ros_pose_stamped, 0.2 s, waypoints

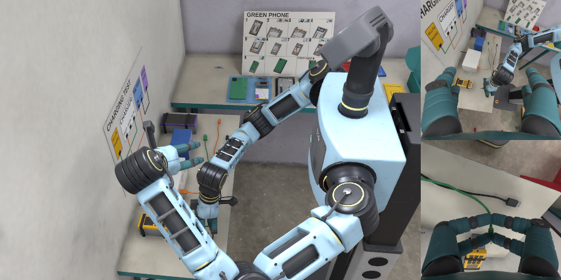R 428 73 51, 16 13 -98, -30 95 8, 0, tips 19 -5 108, 19 6 108, -19 8 109, -19 -8 110. L 475 133 427, -3 -75 -66, -96 -15 22, 112, tips 19 66 131, 19 -66 131, -19 -66 131, -19 66 131. Base. Camera 277 731 1077, 12 -71 -69, -99 -12 -5
right_pose: {position: {x: 0.4280, y: 0.0732, z: 0.0507}, orientation: {x: -0.150, y: 0.983, z: 0.055, w: 0.088}}
right_gripper: {position: 0.0000}
right_thumb: {thumb_x: 0.0186, thumb_y: -0.0050, thumb_z: 0.1078}
right_index: {index_x: 0.0186, index_y: 0.0058, index_z: 0.1080}
right_middle: {middle_x: -0.0186, middle_y: 0.0078, middle_z: 0.1094}
right_ring: {ring_x: -0.0186, ring_y: -0.0076, ring_z: 0.1095}
left_pose: {position: {x: 0.4751, y: 0.1330, z: 0.4270}, orientation: {x: 0.720, y: -0.557, z: 0.240, w: 0.338}}
left_gripper: {position: 0.1117}
left_thumb: {thumb_x: 0.0186, thumb_y: 0.0661, thumb_z: 0.1311}
left_index: {index_x: 0.0186, index_y: -0.0661, index_z: 0.1310}
left_middle: {middle_x: -0.0186, middle_y: -0.0661, middle_z: 0.1310}
left_ring: {ring_x: -0.0186, ring_y: 0.0661, ring_z: 0.1310}
base: {forward: 0.0000, left: 0.0000, turn_left: 0.000}

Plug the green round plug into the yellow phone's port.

right_pose: {position: {x: 0.4382, y: 0.0724, z: 0.0487}, orientation: {x: -0.046, y: 0.997, z: 0.034, w: 0.046}}
right_thumb: {thumb_x: 0.0186, thumb_y: -0.0007, thumb_z: 0.1047}
right_index: {index_x: 0.0186, index_y: -0.0015, index_z: 0.1027}
right_middle: {middle_x: -0.0186, middle_y: -0.0016, middle_z: 0.1015}
right_ring: {ring_x: -0.0186, ring_y: 0.0023, ring_z: 0.1011}
left_pose: {position: {x: 0.4752, y: 0.1329, z: 0.4270}, orientation: {x: 0.720, y: -0.557, z: 0.240, w: 0.337}}
left_ring: {ring_x: -0.0186, ring_y: 0.0662, ring_z: 0.1310}
